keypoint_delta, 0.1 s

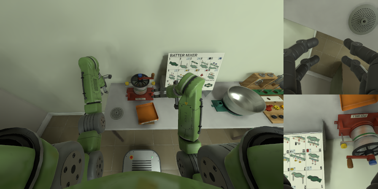R 170 487 345, -3 88 47, -100 -3 -1, 126, tips 18 -100 127, 18 103 128, -18 103 128, -18 -103 128. L -290 569 447, -4 99 11, 32 12 -94, 43, tips 18 30 147, 18 -29 147, -18 -29 147, -18 29 147. Base. Head 0 55. Camera 796, 0 82 58, 100 0 0

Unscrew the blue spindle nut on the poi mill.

R500500500500500500500500500t500498499i500500500m500500500r500500500 L543482520495499489513500503t500500500i500500500m500500500r500500500 B500500500 E500500
